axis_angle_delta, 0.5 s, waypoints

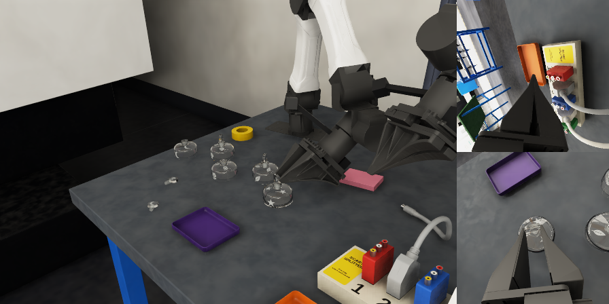R 383 -142 881, 66 -41 -63, -55 -84 -3, 21. L 465 78 994, 62 -31 -72, -53 52 -67, 0. Camera 1016 305 1306, -66 -61 -43, -64 76 -9

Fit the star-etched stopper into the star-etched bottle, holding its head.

right position: -0.3 -0.3 -1.0; rotation: -1.00 0.00 -0.08 0.2; gripper: 3.7
